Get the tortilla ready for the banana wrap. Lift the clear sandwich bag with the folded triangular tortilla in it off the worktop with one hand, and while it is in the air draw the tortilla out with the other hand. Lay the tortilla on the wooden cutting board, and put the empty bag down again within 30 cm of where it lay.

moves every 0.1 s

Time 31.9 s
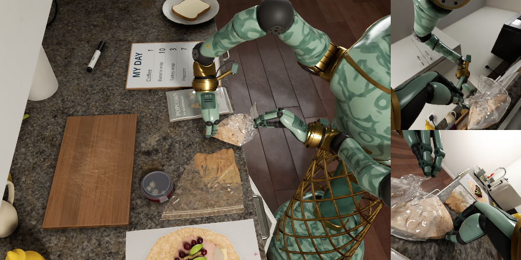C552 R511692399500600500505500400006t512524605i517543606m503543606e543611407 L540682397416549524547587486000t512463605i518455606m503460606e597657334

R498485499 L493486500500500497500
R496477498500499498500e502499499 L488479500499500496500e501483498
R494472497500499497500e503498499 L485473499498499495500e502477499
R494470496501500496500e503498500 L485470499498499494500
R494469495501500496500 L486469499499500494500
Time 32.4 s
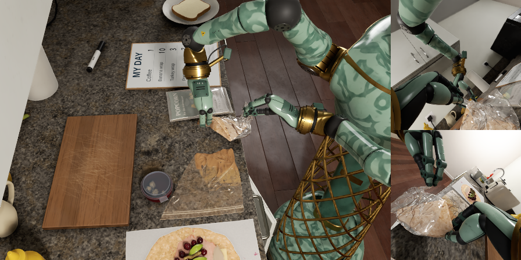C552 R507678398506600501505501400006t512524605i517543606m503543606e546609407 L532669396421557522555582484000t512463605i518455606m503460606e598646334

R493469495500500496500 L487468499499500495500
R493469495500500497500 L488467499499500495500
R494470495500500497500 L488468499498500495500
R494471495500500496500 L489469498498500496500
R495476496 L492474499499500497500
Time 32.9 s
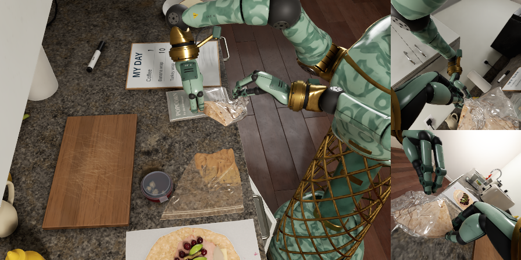C552 R503661395513599502506501400006t512524605i517543606m503543606e546608408 L525652396427565521563576482000t512463605i518455606m503459606e601629337

R497483497500500498500 L495482499500500497500
R500491498 L498491499
hold
L502499500
hold
hold
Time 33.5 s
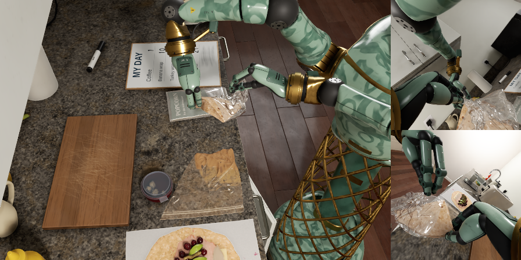C552 R502658394514599502506501400006t512524605i517543606m503543606e545609409 L524648395429567521564574482000t512463605i518455606m503459606e603625338

hold
hold
L502501500
hold
hold
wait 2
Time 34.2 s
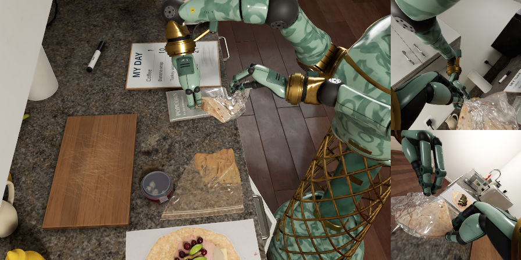C552 R502658394514599502506501400006t512524605i517543606m503543606e545609409 L524649395429567521564574482000t512463605i518455606m503459606e603625338

hold
hold
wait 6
Re497499509
R503501501e497495519
R502500501e497495525
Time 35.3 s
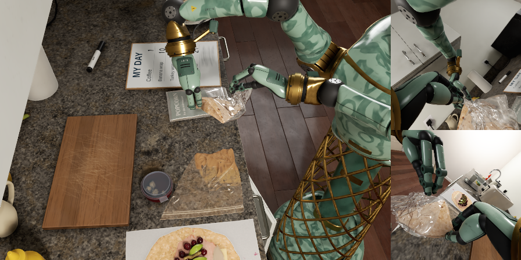C552 R502659394514599502506501400006t512524605i517543606m503543606e545607413 L524649395428567521564574482000t512463605i518455606m503459606e603625338

Re496497526
R502499500e495500526
R498499499500501501500e493503518 L502499500
R488498497500503502500 L504497499
R476497494500505504500 L505494499
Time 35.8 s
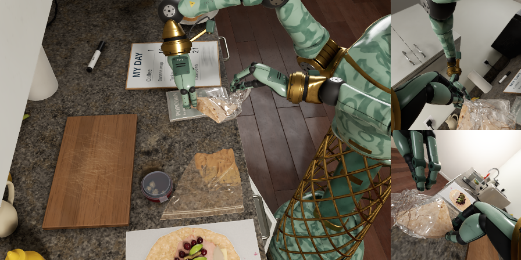C552 R498658394512599501503501400006t512524605i517543606m503543606e544607423 L524648395428567521564575482000t512463605i518455606m503459606e603625338

R465497492499507506500 L506492498
R459497492499509506500 L508491499499500500500e504496499
R459498493498512507500 L508491499
R462500494497515507500 L508491499
R465501494496518507500 L507493500
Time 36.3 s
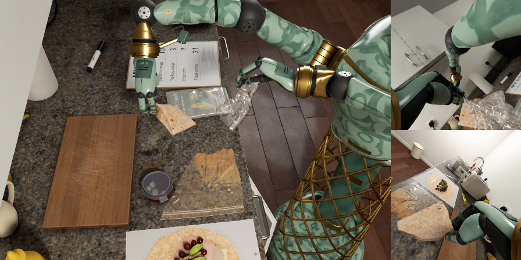C552 R475657389501600497481497402006t511525605i517543606m503543606e531619419 L527643395429567520564574481000t512463605i518455606m503459606e606621337

R468503494495521507500 L505496500
R471505494494522507500
R472506495494524507500 L503499499
R473506495493525506500
R474507495493525506500
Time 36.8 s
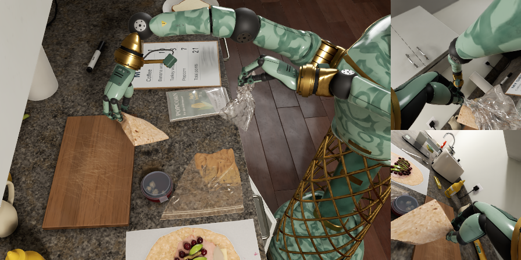C552 R457660386487598489443483420006t510525605i517543606m503543606e529623417 L528642394428567520564574481000t512463605i518455606m503459606e607620337

R474508496493526506500
R475508496493526506500
R476509496493524506500
R478512497494522506500
R480514499495520505500
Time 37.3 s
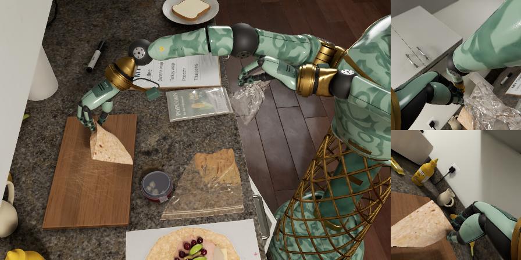C552 R442666384472595486417469454006t509525605i517542605m503543606e528628410 L528643394429567520564574481000t512463605i518455606m503459606e607620337

R484518500496516504500t505516496
R504500501500500500500
hold
hold
hold
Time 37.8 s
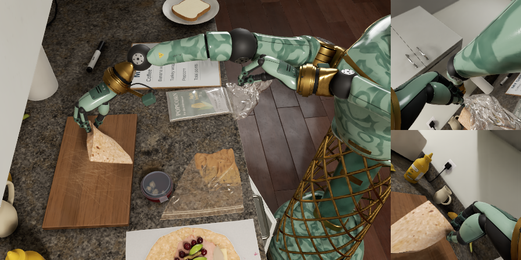C552 R441666384471595486416468457006t509525605i517542605m503543606e527630409 L528642395428567520564574481000t512463605i518455606m503459606e607620337

hold
hold
hold
hold
hold
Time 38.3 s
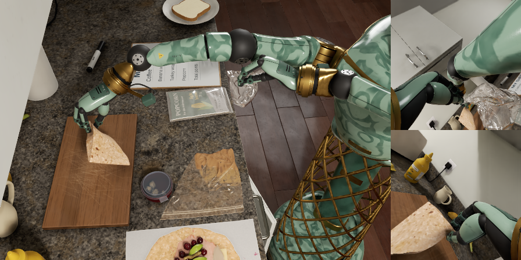C552 R441667384471595487416468457006t509525605i517542605m503543606e527631409 L528643394429567520564574481000t512463605i518455606m503459606e607620337

hold
hold
hold
hold
hold
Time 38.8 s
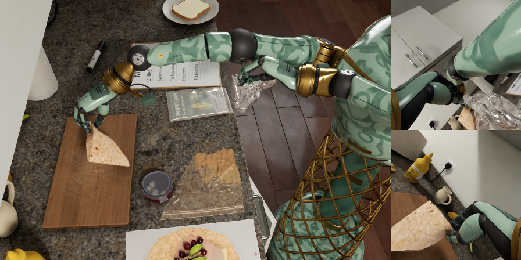C552 R441667384471595487416468457006t509525605i517542605m503543606e527631409 L528643394429567520564574481000t512463605i518454606m503459606e607620337

hold
hold
hold
hold
hold
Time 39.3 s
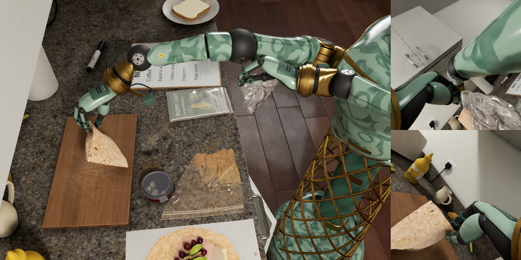C552 R441667384471595487416468457006t509525605i517542605m503543606e527631409 L528643394429567520564574481000t512463605i518454606m503459606e607620337

hold
hold
hold
hold
hold
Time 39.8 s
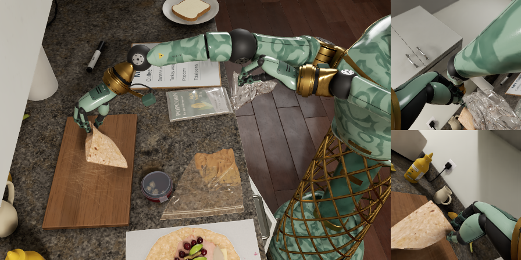C552 R441667384471595487416468457006t509525605i517542605m503543606e527631409 L528643394429567520564574481000t512463605i518454606m503459606e607620337

hold
hold
hold
hold
hold
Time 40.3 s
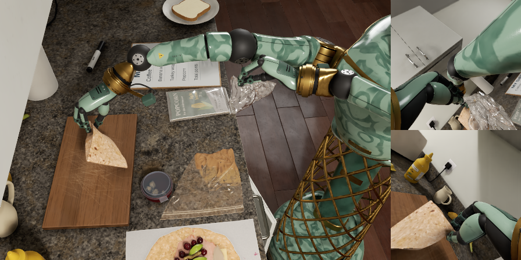C552 R441667384471595487416468457006t509525605i517542605m503543606e527631409 L528643394429567520564574481000t512463605i518454606m503459606e607620337

hold
hold
hold
hold
hold
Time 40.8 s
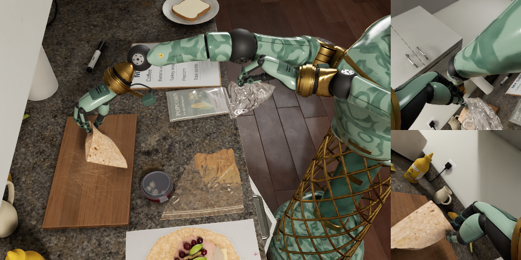C552 R441667384471595487416468457006t509525605i517542605m503543606e527631409 L528643394429567520564574481000t512463605i518454606m503459606e607620337

hold
hold
hold
hold
hold
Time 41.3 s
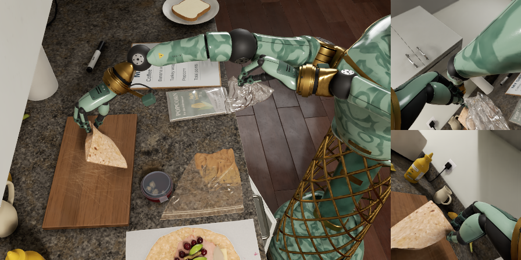C552 R441667384471595487416468457006t509525605i517542605m503543606e527631409 L528643394429567520564574481000t512463605i518454606m503459606e607620337

hold
hold
hold
hold
hold
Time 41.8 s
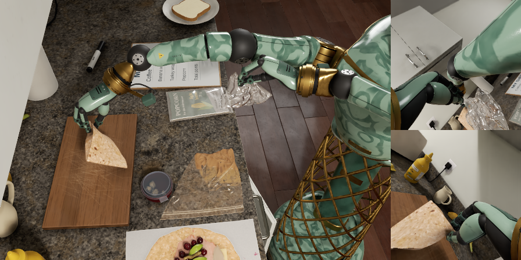C552 R441667384471595487416468457006t509525605i517542605m503543606e527631409 L528643394429567520564574481000t512463605i518454606m503459606e607620337

hold
hold
hold
R502505501500502501500 L500505498
R500513502499503501500 L497511495
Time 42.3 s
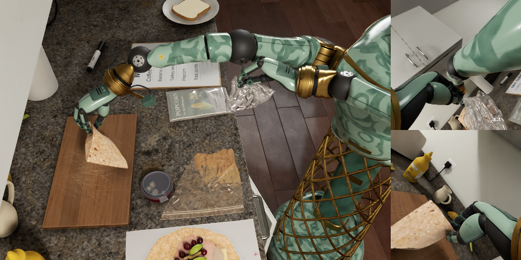C552 R440668384470594487415467459006t509525605i517542605m503543606e527631408 L527644394428567520564574481000t512463605i518454606m503459606e607621337

R498521504499505501500 L494518492
R496525505499506501500 L492522491
R496526505499505501500 L491524491
R498525506499503501500 L489523492500501500500
R500523506 L486520494
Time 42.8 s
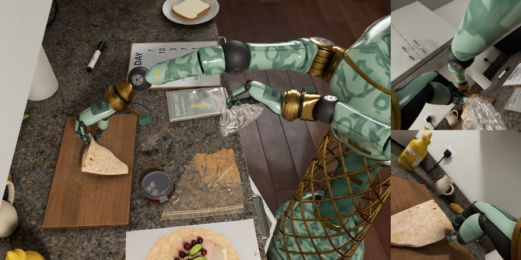C552 R436682386468594488413466466006t509525605i517542605m503543606e525638408 L521656389429567521564574481000t512463605i518454606m503459606e603630334

R501522506500501500500 L485518496500502500500
R501518506 L486513497
R502512504 L490509498500501500500
R504506503 L495504499500501500500
L500501499
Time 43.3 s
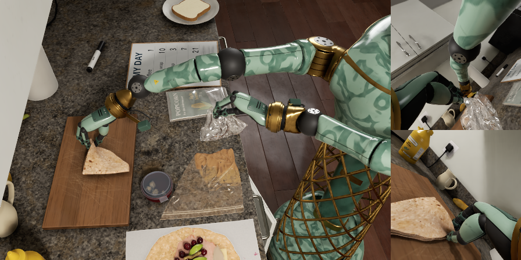C552 R435688388468594488412466466005t509525605i517543606m503543607e523644410 L515661388429567523564574479000t512462605i518454606m503459606e599638335

hold
R504502501
hold
hold
hold
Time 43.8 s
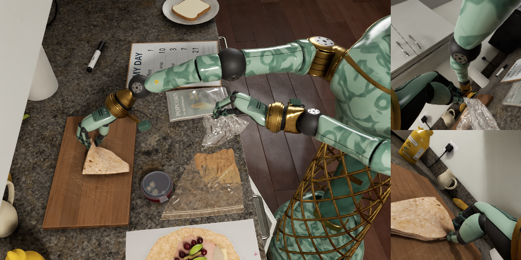C552 R435688388468594488412466466005t509525605i517543606m503544607e523644410 L515661388429567523564574479000t512462605i518454606m503459606e599638335

L501499500
hold
hold
hold
L501500500
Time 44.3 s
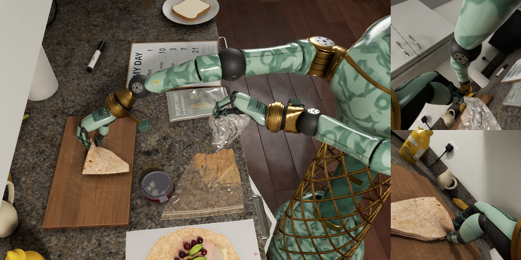C552 R435688388468594488412466466005t509525605i517543606m503544607e523644410 L515661388429567523564574479000t512462605i518454606m503459606e599638335

hold
hold
hold
hold
hold
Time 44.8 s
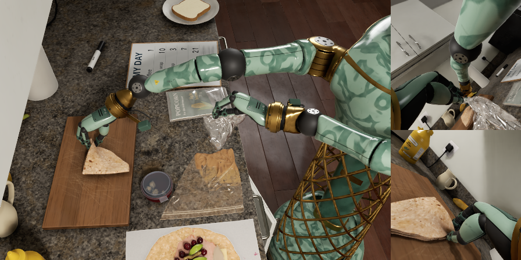C552 R435688388468594488412466466005t509525605i517543606m503544607e523644410 L515661388429567523564574479000t512462605i518454606m503459606e599638335

hold
hold
hold
hold
hold
